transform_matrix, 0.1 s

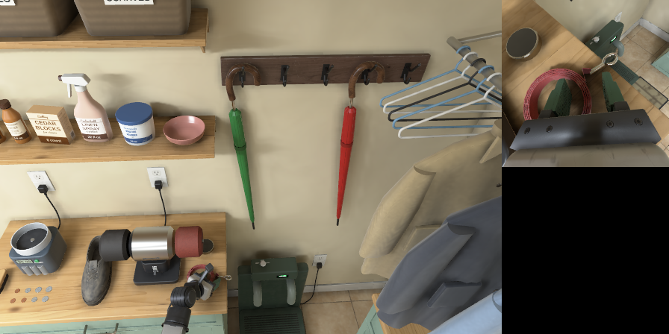R 733 -229 25, 66 -48 -58, -59 -81 0, 50. Camera 31 -322 1303, 72 -6 -69, -6 -100 2
matrix: 0.466 -0.588 0.661 0.733 -0.338 -0.809 -0.481 -0.229 0.818 0.001 -0.576 0.025; gripper: 0.050

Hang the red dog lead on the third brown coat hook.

matrix: 0.466 -0.588 0.661 0.733 -0.339 -0.809 -0.480 -0.229 0.817 0.000 -0.576 0.025; gripper: 0.010
